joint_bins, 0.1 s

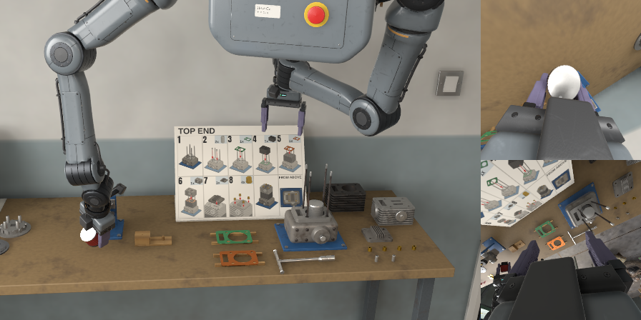R joints 16 -6 -53 90 35 -107 19, 386 66 332, 0 0 -100, 0 -100 0, 94. L joints -9 58 -87 71 33 -24 -132, 100 524 61, 40 25 -88, 42 81 41, 50. Torso joints 756. Base. Camera -1300 -181 927, 90 20 -38, 23 -97 3

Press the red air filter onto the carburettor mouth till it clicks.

128 128 128 128 128 128 128 255 121 121 132 119 147 135 141 111 128 128 128 128
